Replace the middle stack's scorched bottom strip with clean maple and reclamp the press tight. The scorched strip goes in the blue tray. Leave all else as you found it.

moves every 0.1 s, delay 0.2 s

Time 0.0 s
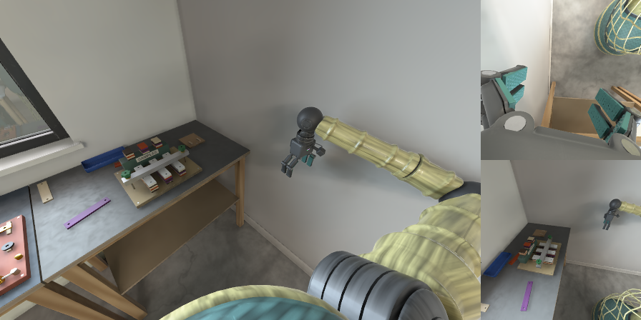C539 R564627392500600500417500445112e659598324

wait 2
Re497509501
Re496515501
R499499499e496515501
Re496513502
Re495515502
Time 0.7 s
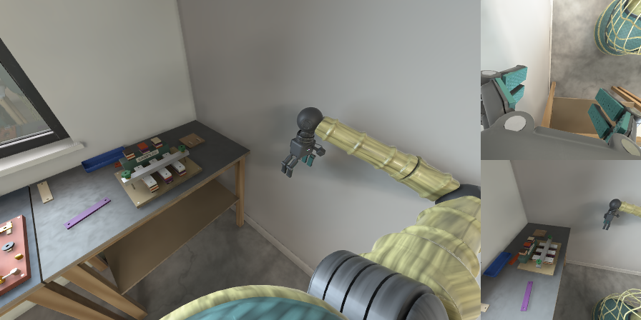C539 R564628392500600500417500445112e658603324

Re494517502
Re494516502
R499500500e494517502
Re493518502
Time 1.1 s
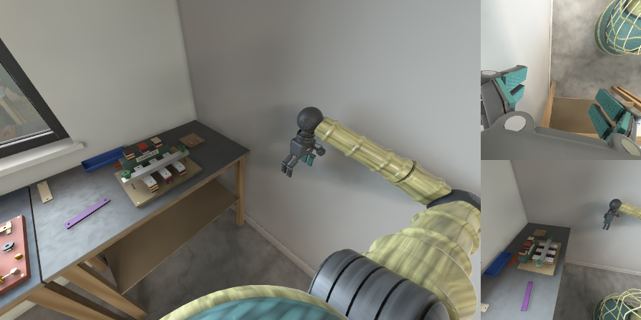C539 R564627392500600500417500445112e656607325

Re492519502
Re492519502
Re492517502
hold
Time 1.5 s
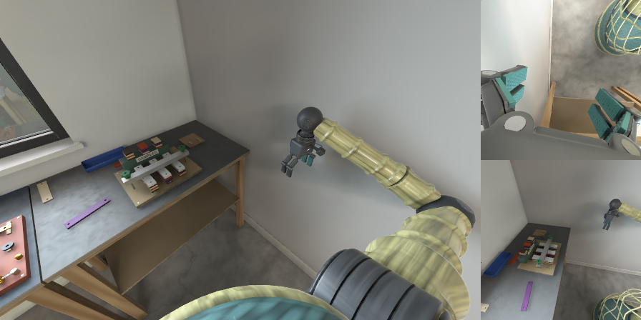C539 R564627392500600500417500445112e653615326

hold
hold
R499498500
R499494500e499497501
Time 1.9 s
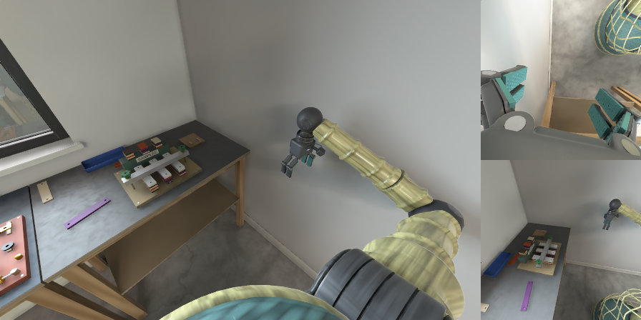C539 R564628392500600500417500445112e651620326

R500487499e499490500
R500480499e500482500
R499474499e500476502
R499474500e500476502
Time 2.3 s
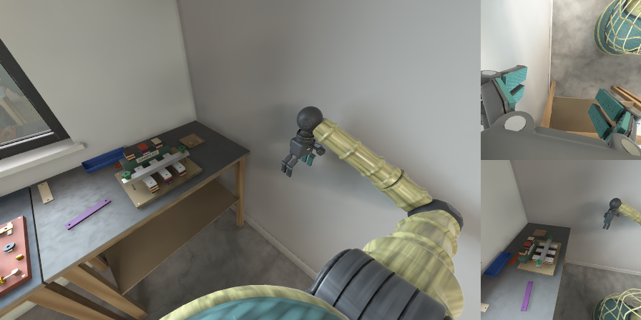C539 R564627392500600500417500445112e651620326

R499478500e500478500
R499480499e500479499
R499477499e500478500
R500477500e500478500
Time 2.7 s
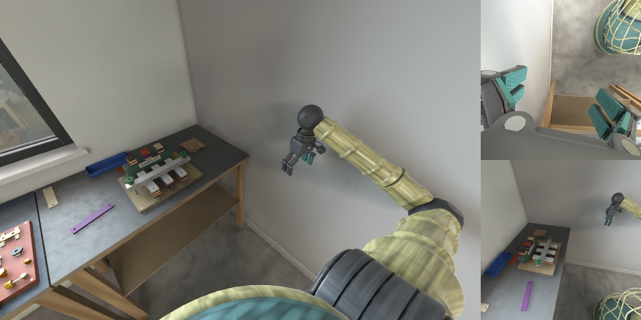C539 R564626392500600500417500445112e651619327

R500479500e500479500
R499480499e500480500
R499483499e500482499
R499490499e499488498
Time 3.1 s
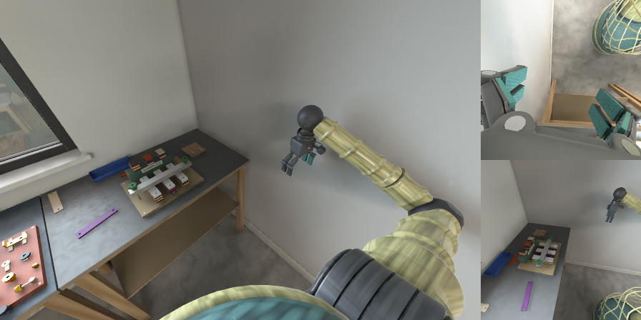C539 R564626393500600500417500445112e651619327

hold
R500499500
hold
hold
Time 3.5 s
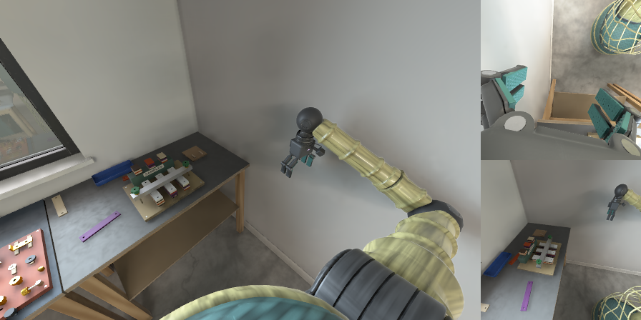C539 R564628392500600500417500445112e651620326

hold
B500500505
B501500519
R498500500 B503500537
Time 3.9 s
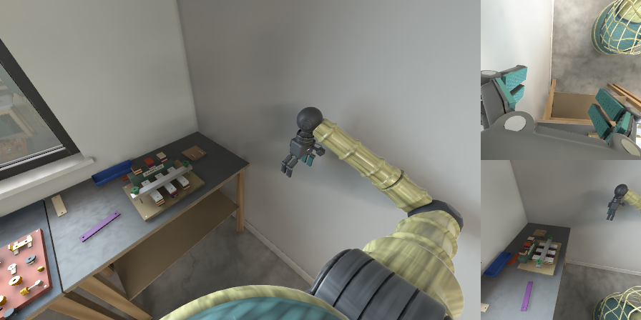C539 R564628392500600500417500445112e651620326

B504500551
R496500501 B505500556
R497498499 B504500553
B503500542
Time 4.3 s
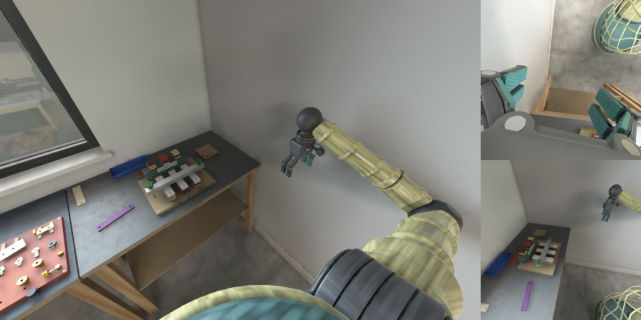C539 R563628392500600500417500445112e650620326

B502500523
R501499497 B505500510
B515500509
B530500517
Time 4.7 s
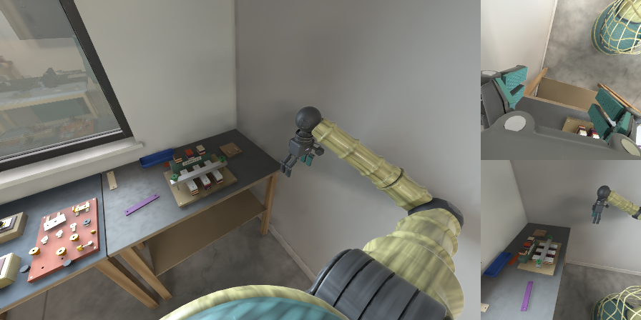C539 R563627392500600500417500445112e651619326

B543501526
B552502533
R495499500 B558502535
R495497497 B559502534
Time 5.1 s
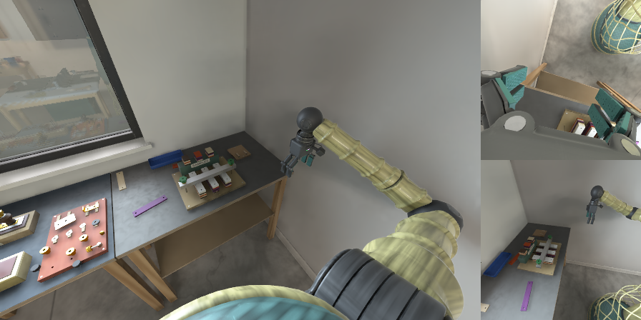C539 R563628392499600500417500445112e650620326

B556502533
B550501530
B540501523
R498497494 B527501517
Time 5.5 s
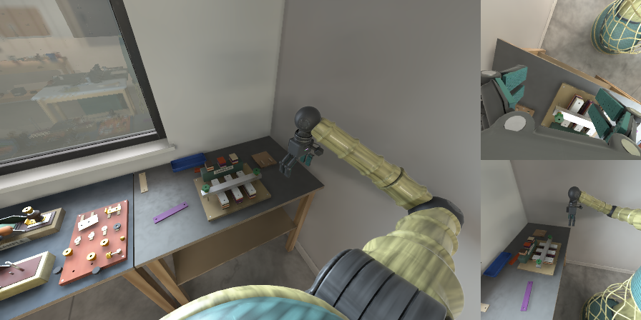C539 R560628390500600500417500445112e647618325

hold
hold
hold
R502501501
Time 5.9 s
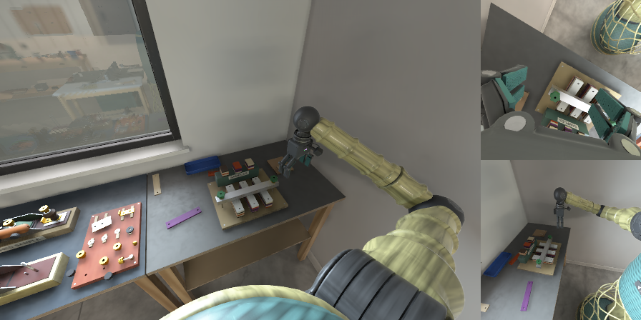C540 R560628389501600500417500445112e648617324

hold
hold
hold
hold
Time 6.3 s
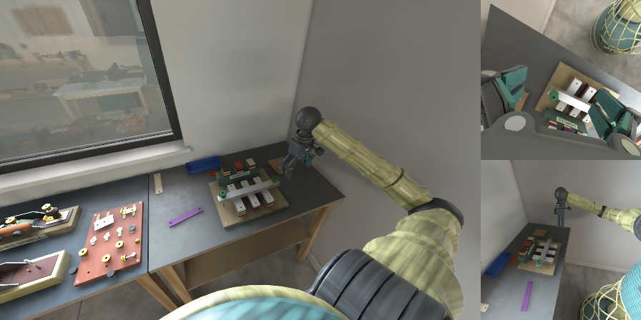C539 R563627392500600500417501445112e652619327

hold
hold
R497498498
hold
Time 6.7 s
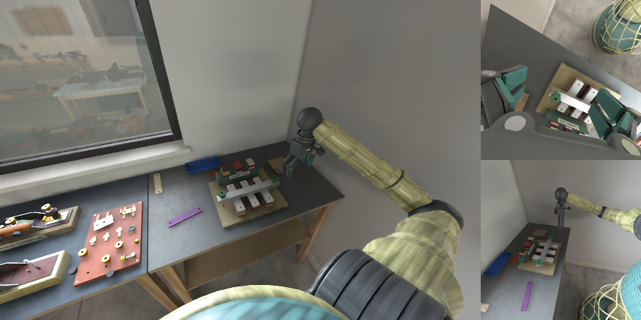C539 R563628392500600500417500445112e650620325

R497499498500500500500
R496499498
R497499499499500500500
R497499499
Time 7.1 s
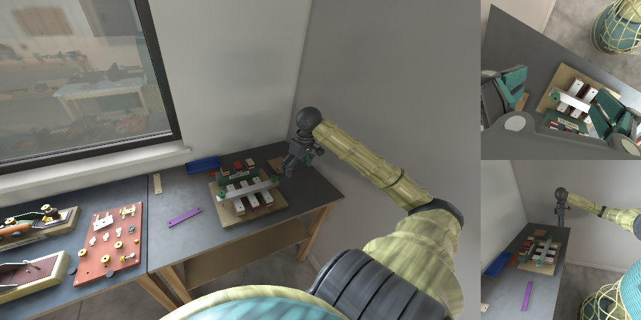C539 R562628391500600500417500445112e650619326

R497500499499501500500e502494501
R497500499e502490502
R496499499498501501500e502489503
R493497498498501501500e502487504
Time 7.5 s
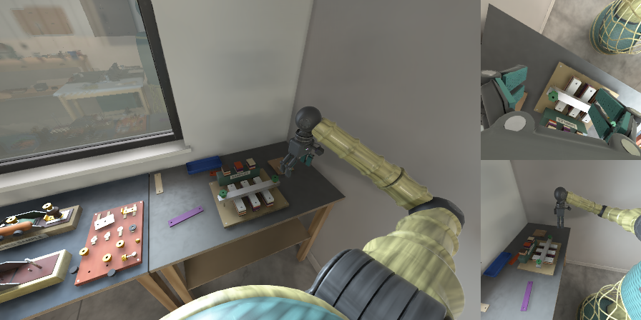C539 R562627392500600499416500445112e652617328

R491497496498501500500e502486505
R490496495498501500500e501485506
R489496494498502500500e501484506
R489496495497502500500e501483506
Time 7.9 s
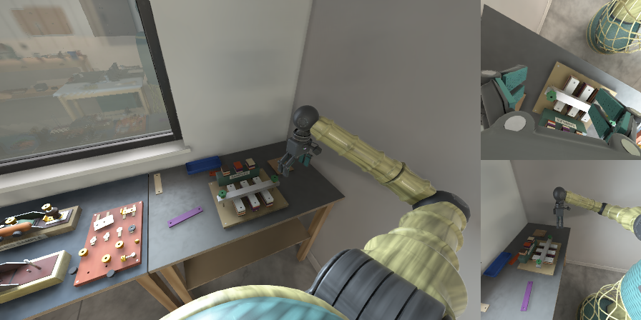C539 R559627391499600496416497447112e652612329

R489497495497502500500e501482506
R489497495497503500500e500480507
R490498493496503500500e500478507
R489497493496503500500
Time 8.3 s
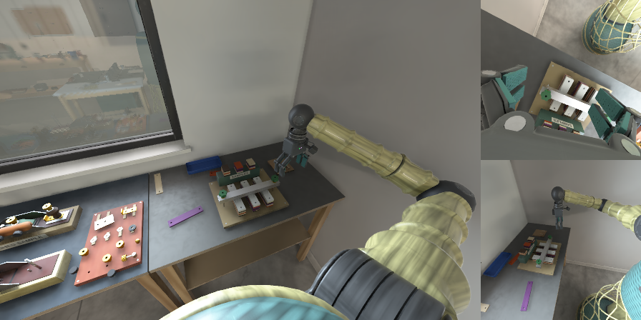C539 R556625389500600493414496449112e653604332

R487497492495504500500
R486496491495504500500
R486496490495505499500
R486496489495505499500
